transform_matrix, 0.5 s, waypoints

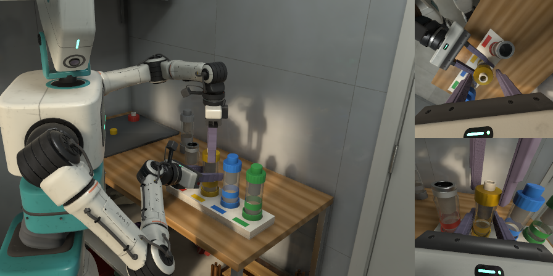R 474 131 946, 82 48 -31, 51 -86 0, 50. L 465 126 1022, 1 0 -100, 20 98 1, 71. Camera 187 -981 1547, 21 90 -38, 98 -22 4
right matrix: 0.265 0.507 0.820 0.474 0.159 -0.862 0.481 0.131 0.951 0.003 -0.310 0.946; gripper: 0.050
left matrix: -0.979 0.202 0.007 0.465 0.202 0.979 0.004 0.126 -0.006 0.005 -1.000 1.022; gripper: 0.071

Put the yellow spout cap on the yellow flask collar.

right matrix: 0.265 0.506 0.821 0.474 0.160 -0.862 0.480 0.131 0.951 0.004 -0.310 0.946; gripper: 0.038
left matrix: -0.994 0.106 0.008 0.457 0.106 0.994 0.001 0.140 -0.008 0.002 -1.000 1.069
